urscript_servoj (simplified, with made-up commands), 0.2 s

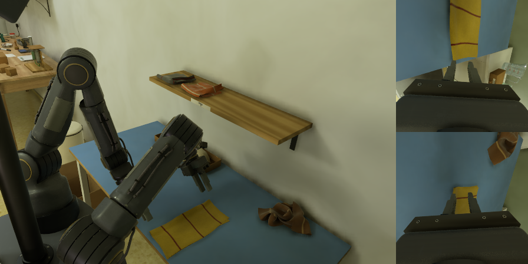R joints -21 68 16 70 -66 86 51, 551 -54 67, 14 -58 -80, 13 -79 60, 28. L joints -54 42 -32 139 -66 -36 93, 297 -43 66, 14 -63 -77, -13 -78 61, 28. Torso joints 523. Base. Camera -75 -664 784, 60 64 -48, 75 -66 6
right: servoj([-0.3637, 1.1850, 0.2810, 1.2137, -1.1522, 1.4962, 0.8863])
right: rq_move(189)
left: servoj([-0.9376, 0.7386, -0.5527, 2.4229, -1.1596, -0.6198, 1.6297])
left: rq_move(189)
set_torso([0.523])
set_base([0.000, 0.000, 0.0000])

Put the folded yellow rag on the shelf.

right: servoj([-0.2902, 1.0559, 0.3222, 1.3891, -1.1777, 1.3805, 0.7862])
right: rq_move(180)
left: servoj([-0.9216, 0.6888, -0.5719, 2.3527, -1.4545, -0.5714, 1.7363])
left: rq_move(180)
set_torso([0.522])
set_base([0.000, 0.000, 0.0002])
